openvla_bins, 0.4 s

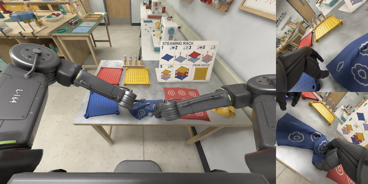R 120 129 589, 0 70 71, 0 -71 70, 18, tips 13 18 104, 13 61 105, 5 37 63, -8 34 55, -18 33 50. L -57 72 605, 1 65 76, 24 73 -64, 19, tips 12 -18 105, 13 -61 105, 5 -37 62, -8 -33 55, -18 -33 50. Base. Head 0 50. Camera 563, 0 -64 -77

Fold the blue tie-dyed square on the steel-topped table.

134 104 123 132 128 128 56 128 128 128 128 128 128 128 128 128 128 128 128 128 128 128 128 128 128 128 128 128 60 128 128 128 128 128 128 128 128 128 128 128 128 128 128 128 128 128 128 128 128
